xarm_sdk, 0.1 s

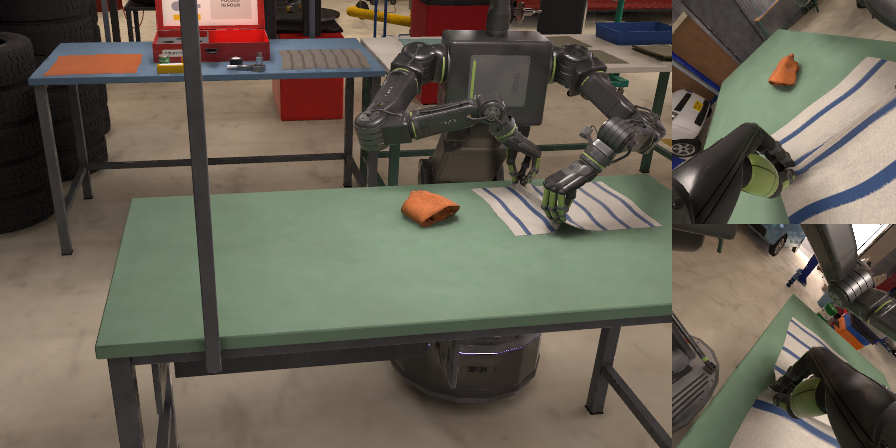R 331 28 835, 1 0 -100, -15 99 0, 0, tips 14 38 125, 21 51 126, 4 52 126, -13 47 122, -27 49 109. L 557 60 835, 0 0 -100, -13 99 0, 0, tips 16 -37 124, 22 -50 125, 4 -51 124, -13 -47 122, -28 -48 109. Base. Camera 2077 -471 1529, -90 1 -43, 1 100 1
right.set_servo_cartesian([331.4, 28.3, 835.4, -179.8, 0.5, -171.6])
right.set_gripper_position(0)
right.move_thumb(14.2, 37.6, 125.2)
right.move_index(21.4, 50.6, 125.7)
right.move_middle(3.8, 51.8, 125.5)
right.move_ring(-12.8, 46.8, 122.1)
right.move_little(-27.2, 48.8, 109.3)
left.set_servo_cartesian([556.7, 59.8, 834.6, 180.0, -0.2, -172.4])
left.set_gripper_position(0)
left.move_thumb(16.0, -36.8, 124.2)
left.move_index(21.9, -50.2, 125.4)
left.move_middle(3.8, -50.8, 124.4)
left.move_ring(-12.6, -47.0, 121.8)
left.move_little(-27.9, -48.5, 109.3)
base.move(0.0, 0.0, 0.0)

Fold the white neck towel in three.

right.set_servo_cartesian([330.0, 28.7, 847.6, -179.7, 0.4, -171.6])
right.move_thumb(20.2, 78.6, 103.2)
right.move_index(18.4, 28.6, 114.7)
right.move_middle(4.8, 40.8, 119.5)
right.move_ring(-12.7, 46.4, 122.0)
right.move_little(-27.1, 48.7, 109.3)
left.set_servo_cartesian([556.2, 59.7, 846.6, 180.0, -0.2, -172.3])
left.move_thumb(19.8, -74.2, 104.4)
left.move_index(19.1, -30.6, 115.1)
left.move_middle(4.7, -41.7, 119.9)
left.move_ring(-12.6, -46.9, 121.8)
left.move_little(-27.8, -48.4, 109.3)
base.move(-0.1, -0.1, 0.0)
